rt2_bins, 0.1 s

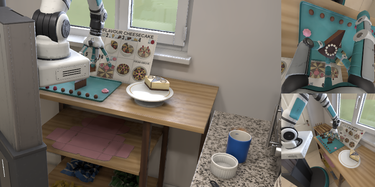R 406 309 143, -21 -4 -98, 10 99 -6, 41, tips 0 -29 147, 102 -33 138, 17 25 147, -16 22 146, -98 -32 140. Base. Camera -438 -1146 727, 58 71 -41, 79 -61 6

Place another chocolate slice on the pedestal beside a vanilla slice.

0 140 110 130 127 127 114 212 128 128 128 128 128 128 128 128 128 128 128 128 128 128 128 128 128 128
